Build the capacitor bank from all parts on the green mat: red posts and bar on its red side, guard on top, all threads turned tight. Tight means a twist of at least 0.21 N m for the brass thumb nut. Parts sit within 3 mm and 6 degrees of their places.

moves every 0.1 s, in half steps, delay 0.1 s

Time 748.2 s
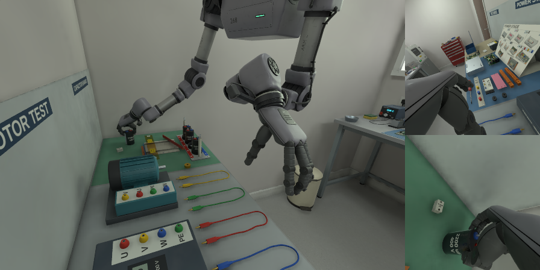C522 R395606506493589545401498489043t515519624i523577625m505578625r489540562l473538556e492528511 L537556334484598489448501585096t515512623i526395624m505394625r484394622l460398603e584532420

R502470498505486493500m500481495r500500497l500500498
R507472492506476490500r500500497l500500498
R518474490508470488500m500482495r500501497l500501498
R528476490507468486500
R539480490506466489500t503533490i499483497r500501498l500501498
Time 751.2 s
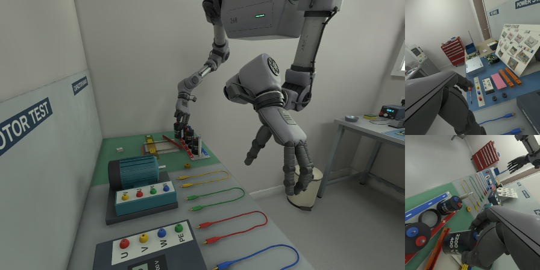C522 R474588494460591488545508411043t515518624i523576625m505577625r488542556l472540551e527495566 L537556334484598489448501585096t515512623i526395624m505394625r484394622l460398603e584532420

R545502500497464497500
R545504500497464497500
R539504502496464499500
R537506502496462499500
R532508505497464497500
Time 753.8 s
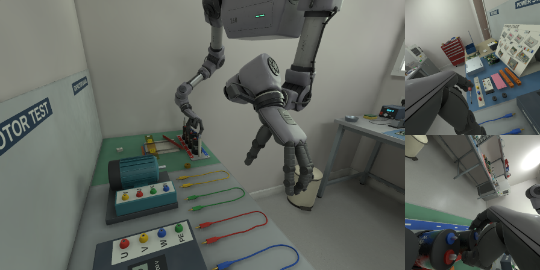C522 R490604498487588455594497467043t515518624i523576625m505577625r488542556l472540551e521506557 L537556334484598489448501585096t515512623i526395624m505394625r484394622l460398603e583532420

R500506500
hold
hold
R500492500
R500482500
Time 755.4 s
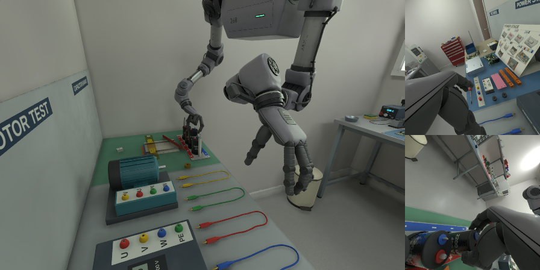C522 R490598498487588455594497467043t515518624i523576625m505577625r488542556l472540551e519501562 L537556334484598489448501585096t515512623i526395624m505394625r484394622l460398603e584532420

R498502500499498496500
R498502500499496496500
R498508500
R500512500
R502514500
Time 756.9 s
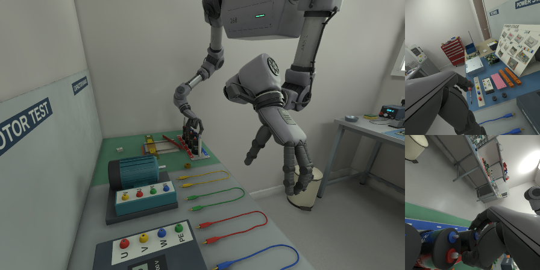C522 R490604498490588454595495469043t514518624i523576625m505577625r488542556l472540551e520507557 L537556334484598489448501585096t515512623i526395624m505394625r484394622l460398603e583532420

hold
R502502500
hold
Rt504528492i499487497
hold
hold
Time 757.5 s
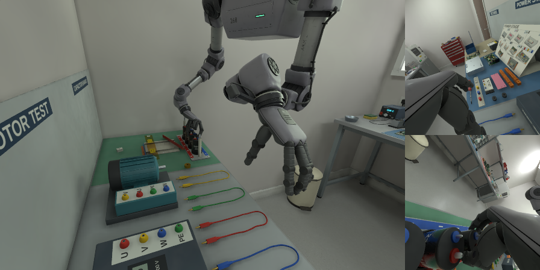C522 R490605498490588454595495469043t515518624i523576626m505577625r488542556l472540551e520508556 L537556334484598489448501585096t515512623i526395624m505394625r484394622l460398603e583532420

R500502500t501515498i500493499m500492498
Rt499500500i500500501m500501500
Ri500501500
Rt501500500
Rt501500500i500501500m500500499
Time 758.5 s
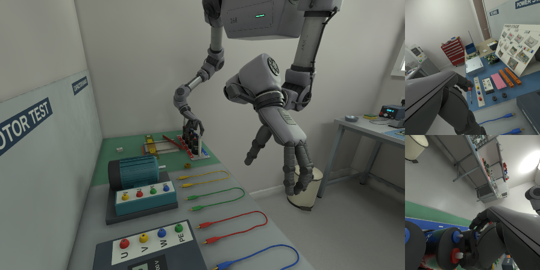C522 R490605498491588454595494469061t515509624i524584626m505587625r489541560l473538554e520508556 L537556334484598489448501585096t515512623i526395624m505394625r484394622l460398603e583532420

Rm500499500r500500505l500499504
Rm500497500l500500503
Rr500500502
Rt500501500r500500501
R500492502
R502476508
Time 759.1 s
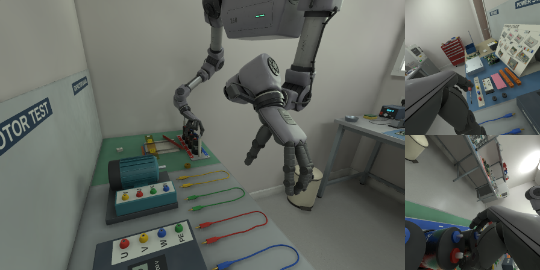C522 R490605498491588454595494469060t515509624i524584626m505584625r489540566l473538559e520507556 L537556334484598489448501585096t515512623i526395624m505394625r484394622l460398603e584532420

R490456512504496501500
R470438513510490500500
R441442509518484500500
R411460507525478501500
R400486503525478503500
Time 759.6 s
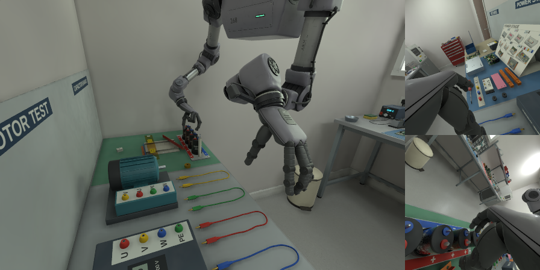C522 R479592501495594465598498480060t515509624i524584626m505584625r489540566l473538559e507501562 L537556334484598489448501585096t515512623i526395624m505394625r484394622l460398603e584532420

R402506501525478503500
R427520502521482504500
R457526499515488503500
R482522500511494502500
hold
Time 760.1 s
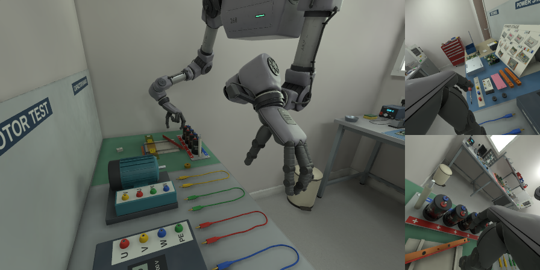C522 R462596502496598480600502493060t515509624i524584626m505584625r489540566l473538559e502515546 L537556334484598489448501585096t515512623i526395624m505394625r484394622l460398603e583532420

R500504500
hold
hold
hold
B501500501
B502499510
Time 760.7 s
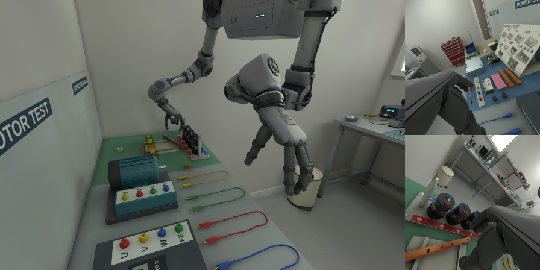C522 R462596502496598481600503493060t515509624i524584626m505584625r489540566l473538559e502515546 L537556334484598489448501585096t515512623i526395624m505394625r484394622l460398603e583532420

B506498527
R498498498500498500500 B509498545
R497498497 B512498557
B513497559
B512497557
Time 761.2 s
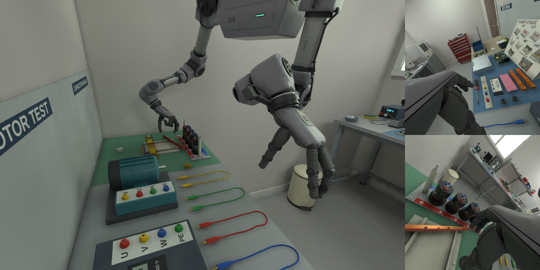C522 R453596486499598480600503508060t515509624i524584626m505584625r489540566l473538559e484516533 L550556330485598487436501577096t515512623i526395624m505394625r484394622l460398603e585532423

B510498545
B506499527
hold
hold
hold
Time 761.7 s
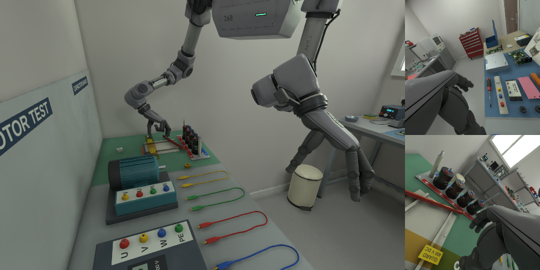C522 R446596473501598480598503520060t515509624i524584626m505584625r489540566l473538559e474516525 L561556329487598485428501569096t515512623i526395624m505394625r484394622l460398603e585532424

hold
hold
hold
R494496499502498502500t500503500i500498500m500497500
R483496498507494503500t500506500i500495500m500494500
R465504491511490504500t500509500i499492500m500491500
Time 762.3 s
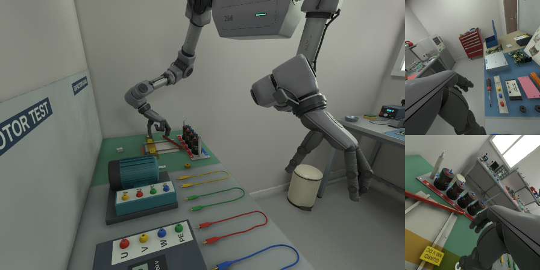C522 R445595473501598482598503521055t515512624i524582626m505582625r489540566l473538559e474516524 L561556329487598485428501569096t515512623i526395624m505394625r484394622l460398603e585532424

R448518489515486505500t500511500i499490500m500490500
R437536485517486504500t500511500i499489500m500489500
R440550486516486507500t500510500i499489499m500489500
R454556487513488505500t500510500m500489500
R470554492511490506500t500508500i499494500m500495500
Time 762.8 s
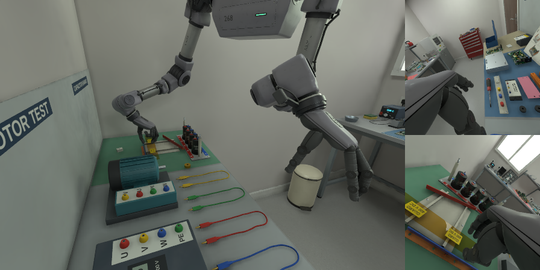C522 R431605470498600495594503533023t515528624i522566625m505565625r489540566l473538559e471525500 L561556329487598485428501569096t515512623i526395624m505394625r484394622l460398603e585532424

R485544495507494505500t500503500i500496500m500496500
R494532499t500502500i500496500
R498518500502498502500t500504499m500496499
Rt500501500i500499500m500499500
Ri500499500m500501500
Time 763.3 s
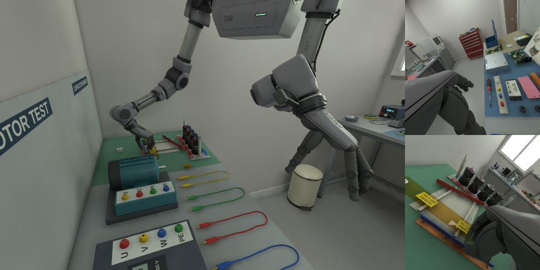C522 R428613470496600499593504537012t515534624i522561625m505559625r489540566l473538559e470527491 L561556329487598485428501569096t515512623i526395624m505394625r484394622l460398603e585532424

hold
Rm500501500
hold
R502500500
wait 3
R498508498
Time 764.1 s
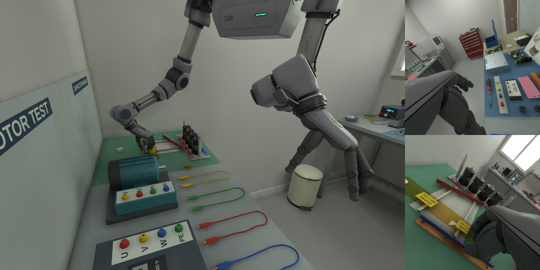C522 R429613470496600499593504537013t515533624i522561625m505561625r489540566l473538559e470527491 L561556329487598485428501569096t515512623i526395624m505394625r484394622l460398603e585532424

R495518497
R495522497498500500500
R496520499
R498514500
R498510498
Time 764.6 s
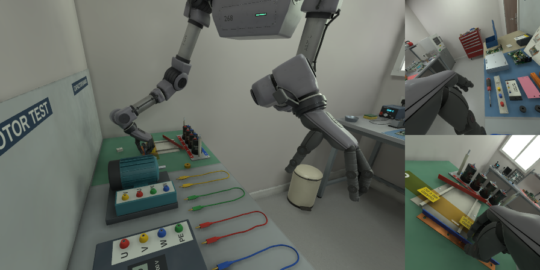C522 R428617469496600498593504536013t515533624i522561625m505561625r489540566l473538559e469527487 L561556329487598485428501569096t515512623i526395624m505394625r484394622l460398603e585532424

R502506500
R507502503
R511500504
R509502504
R504504501m500501501
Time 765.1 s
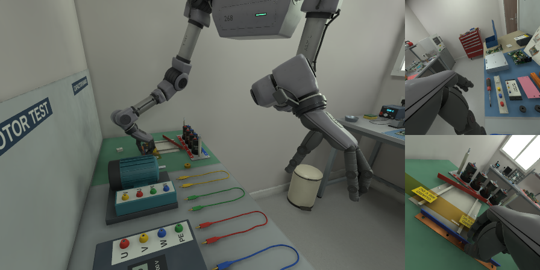C522 R429618470496600498593505536013t515533624i522560625m505560625r489540566l473538559e470527488 L561556329487598485428501569096t515512623i526395624m505394625r484394622l460398603e585532424

R498506500
R496508499
R493510497
hold
hold
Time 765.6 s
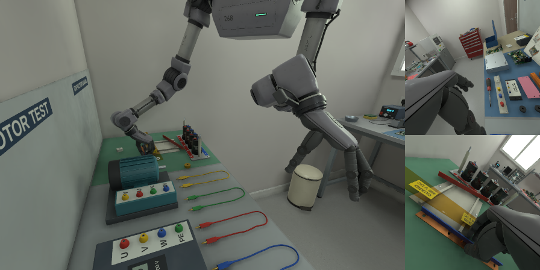C522 R428620469496600498593504536013t515533624i522560625m505560625r489540566l473538559e468527485 L561556329487598485428501569096t515512623i526395624m505394625r484394622l460398603e585532424

hold
R500502502t500502500i500499500m500499500
R500504500t500505500i500496500m500495500
Rt500505500m500495500
Rt500505500i500495500m500495500
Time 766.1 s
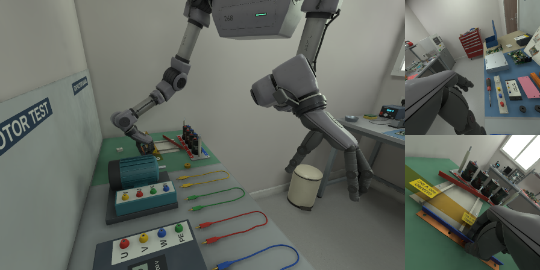C522 R428620469496600498593504536005t515536625i521558625m505557625r489540566l473538559e468527485 L561556329487598485428501569096t515512623i526395624m505394625r484394622l460398603e585532424

Rt500505500i500495500m500495500
R500498500t500505500i500495500m500495500
R500486500t500505498i500498499m500497498
R500472502t502518492i499492496m500492495r500500498l500500498
R503448503500502500500t504530485i499487494m500487492r500500497
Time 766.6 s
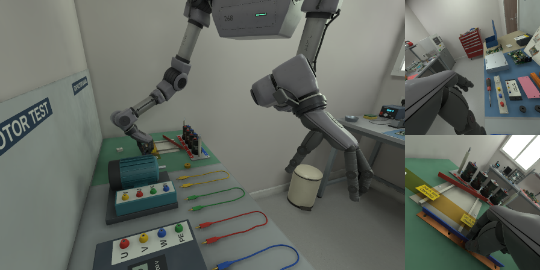C522 R428617469496600498593505536000t515540624i521554625m505553625r489540565l473538559e469527488 L561556329487598485428501569096t515512623i526395624m505394625r484394622l460398603e585532424

R510426506t505532483i499484492m500486491l500500497
R528414514502500498500m500485491r500500497
R548416524t504530484i499483492m500486492r500500497l500500498
R566428533501500496500l500500498
R578442538r500501497l500500498
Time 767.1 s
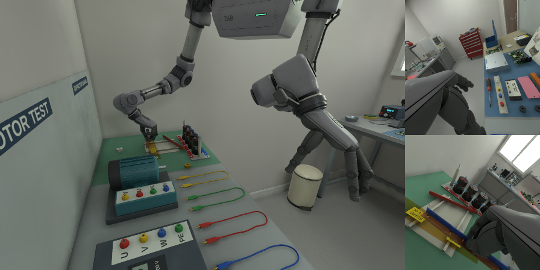C522 R438597474497600499593504536000t515542623i521554625m505553624r489540560l473538555e476524510 L561556329487598485428501569096t515512623i526395624m505394625r484394622l460398603e585532424

R585454543501500494500
R590462546503500493500r500501497l500501498
R590470546
R594476545501502496500
R592484546501502494500r500501499l500501499
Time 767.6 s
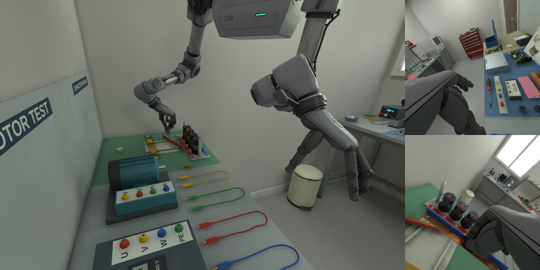C522 R462587486500600500593500536000t515542623i521554625m505553624r488542557l473539552e487514533 L561556329487598485428501569096t515512623i526395624m505394625r484394622l460398603e585532424

R592488546
R592490546501500496500
R594494545503500495500l500501499
R585500541503500495500
R571504534501500496500
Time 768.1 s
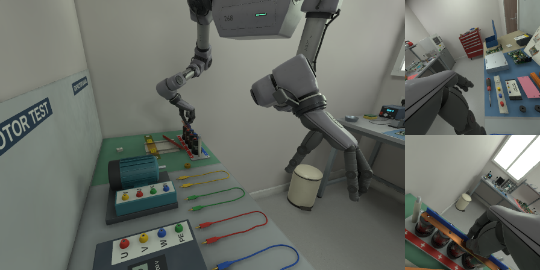C522 R486585498504600502593496536000t515542623i521554625m505553624r488543556l472540551e505505543 L561556329487598485428501569096t515512623i526395624m505394625r484394622l460398603e585532424

R542510522501500496500
R521516510
R507512503
R502506502
hold
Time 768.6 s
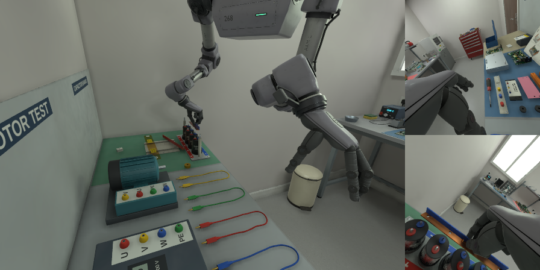C522 R492588502506600502593494536000t515542623i521554625m505553624r488543556l472540551e513505542 L561556329487598485428501569096t515512623i526395624m505394625r484394622l460398603e585532424

R500500500
R500500500
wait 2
R500502500502498502500
R500506500504496501500
R500512498509494502500
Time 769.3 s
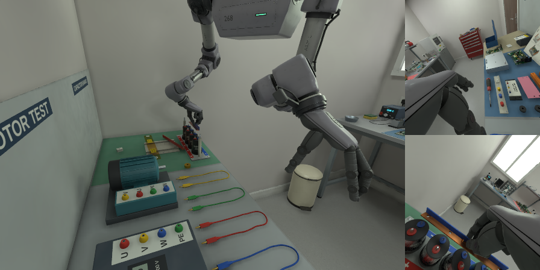C522 R492588502505600503593494536000t515542623i521554625m505553624r488543556l472540551e514506540 L561556329487598485428501569096t515512623i526395624m505394625r484394622l460398603e585532424

R500514498511492504500
R502516498513492503500
R502514498513492501500
R500510498509492502500
R500506498
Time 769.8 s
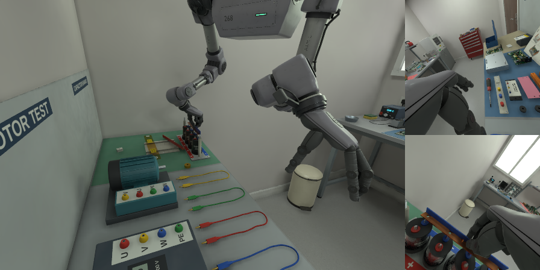C522 R492592501503599513590492542000t515542623i521554625m505553624r488543556l472540551e522513530 L561556329487598485428501569096t515512623i526395624m505394625r484394622l460398603e585532424

R500502500502498502500
hold
R500500500
R500500500502500500500
hold
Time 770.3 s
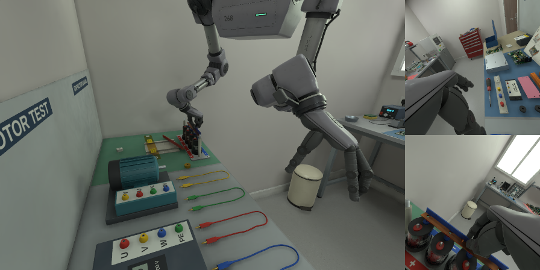C522 R492593501502599514590492543000t515542623i521554625m505553624r488543556l472540551e523514528 L561556329487598485428501569096t515512623i526395624m505394625r484394622l460398603e585532424

hold
R500502500
R500504500502498500500
R500508500
R500514498
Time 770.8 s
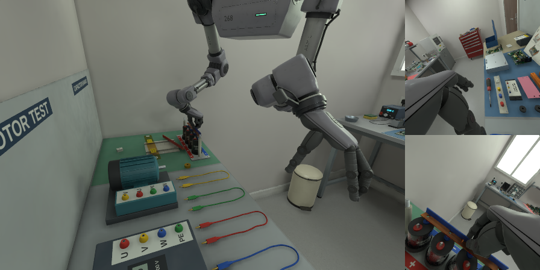C522 R492594502502599516589491544000t515542623i521554625m505553624r488543556l472540551e523515527 L561556329487598485428501569096t515512623i526395624m505394625r484394622l460398603e585532424

R500516500t505529485i499482492m500487493
R500512500
R500508500
R500504500
R500502500
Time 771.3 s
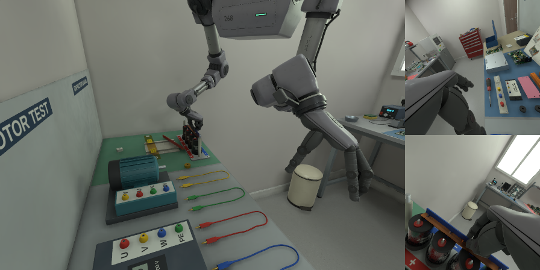C522 R492597502502599516589491544000t515542624i521554625m505553625r488543556l472540551e523516525 L561556329487598485428501569096t515512623i526395624m505394625r484394622l460398603e585532424

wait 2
Rt502516494i499490496m500493497
Rt500499500i500499500m500499500
Ri500501500m500501500
hold
Rt500500499i500501500m500501500
Ri500501500m500501500
Rt500496500i500505500m500505500
Rt500493501m500506500r500498505l500499504
